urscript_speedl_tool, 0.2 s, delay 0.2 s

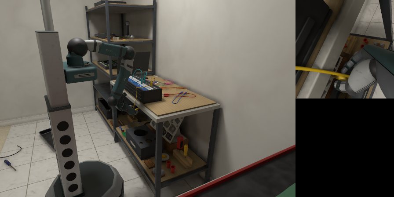R -95 628 1432, 33 31 89, 66 60 -45, 12, tips 15 28 124, 15 66 125, 6 44 74. Base. Camera 1339, 0 35 94, 100 0 0

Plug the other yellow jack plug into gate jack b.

speedl(in_tool([-0.013, -0.003, 0.008, 0.00, 0.00, 0.00]), a=5)
rq_move(224)
set_thumb([0.000, 0.000, 0.000])
set_index([0.000, 0.000, 0.000])
set_middle([0.000, 0.000, 0.000])
set_base([0.000, 0.000, 0.00])
